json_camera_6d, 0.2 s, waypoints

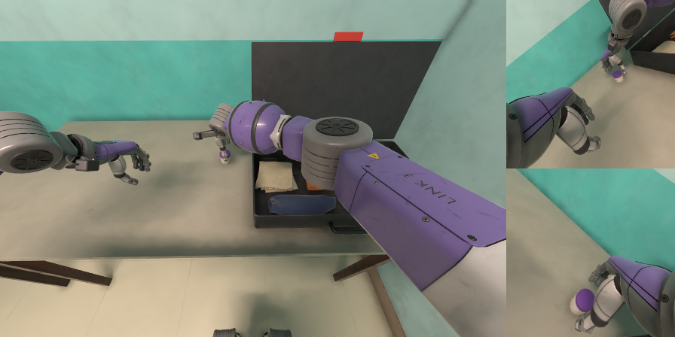R -117 -72 663, 0 66 75, -26 -73 64, 72, tips 15 3 125, 21 90 126, 4 90 125, -13 91 121. L -312 15 462, 0 66 75, -17 74 -65, 32, tips 15 -24 124, 21 -71 125, 4 -70 125, -13 -71 121. Base. Head 0 49. Camera 519, 0 -66 -75
{"right": {"position": [-0.117, -0.072, 0.663], "rotation": [-0.965, 0.197, -0.172, -0.262, -0.727, 0.635], "gripper": 0.072, "thumb": [0.015, 0.003, 0.125], "index": [0.021, 0.090, 0.126], "middle": [0.004, 0.090, 0.125], "ring": [-0.013, 0.091, 0.121]}, "left": {"position": [-0.312, 0.015, 0.462], "rotation": [0.985, 0.130, -0.111, -0.171, 0.742, -0.648], "gripper": 0.032, "thumb": [0.015, -0.024, 0.124], "index": [0.021, -0.071, 0.125], "middle": [0.004, -0.070, 0.125], "ring": [-0.013, -0.071, 0.121]}, "base": [0.000, 0.000, 0.000], "head": [0.001, 0.852]}

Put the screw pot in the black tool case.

{"right": {"position": [-0.117, -0.068, 0.668], "rotation": [-0.965, 0.197, -0.172, -0.262, -0.728, 0.634], "gripper": 0.072, "thumb": [0.015, 0.003, 0.125], "index": [0.021, 0.090, 0.126], "middle": [0.004, 0.090, 0.125], "ring": [-0.013, 0.091, 0.121]}, "left": {"position": [-0.311, 0.015, 0.462], "rotation": [0.985, 0.130, -0.111, -0.171, 0.742, -0.648], "gripper": 0.032, "thumb": [0.015, -0.023, 0.124], "index": [0.021, -0.071, 0.125], "middle": [0.004, -0.070, 0.125], "ring": [-0.013, -0.070, 0.121]}, "base": [0.000, 0.000, 0.000], "head": [0.002, 0.851]}
